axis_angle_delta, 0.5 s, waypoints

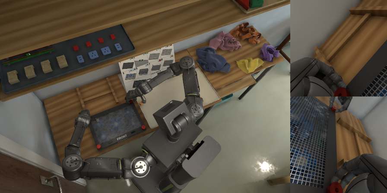R 456 -90 51, -2 -1 -100, 73 68 -2, 16, tips 11 27 103, 21 55 105, 5 56 105, -8 34 51, -17 33 46. L 560 203 52, -2 1 -100, -88 47 2, 16, tips 15 -26 104, 20 -54 105, 4 -55 105, -8 -34 51, -18 -33 46. Base. Camera -42 341 1362, 31 -36 -88, -70 -71 4

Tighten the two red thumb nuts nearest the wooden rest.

right position: 0.0 0.5 0.2; rotation: 0.02 0.00 -1.00 52.6; gripper: 0.3; thumb: 0.4 0.5 -0.1; index: -0.2 -0.5 -0.1; middle: 0.0 -0.5 -0.1; ring: 0.0 0.0 -0.3; little: 0.0 0.0 -0.3
left position: 0.3 0.1 0.1; rotation: -0.02 -0.01 -1.00 54.5; gripper: 0.4; thumb: -0.5 -0.4 -0.1; index: 0.0 0.1 0.0; middle: 0.1 0.2 0.0; ring: 0.0 -0.1 -0.3; little: 0.0 -0.2 -0.2
base: 0.0 0.0 0.0
